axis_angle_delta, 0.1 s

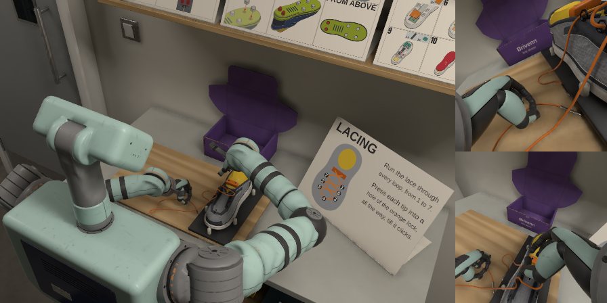R 529 31 169, -18 50 -85, 98 1 -21, 3, tips 15 28 90, 15 51 92, 5 36 62. L 492 143 14, 8 -31 -95, -97 -23 0, 0, tips 15 -34 91, 16 -42 92, 5 -38 53. Base. Camera -366 -492 1150, 66 37 -65, 49 -87 0

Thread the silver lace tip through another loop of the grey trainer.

right position: -0.1 0.0 0.0; thumb: 0.0 0.0 0.0; index: 0.0 0.0 0.0; middle: 0.0 0.0 0.0
left position: 0.4 1.2 0.1; thumb: 0.1 -0.7 -0.4; index: 0.2 0.7 -0.5; middle: 0.0 0.0 0.0
base: 0.0 0.0 0.0
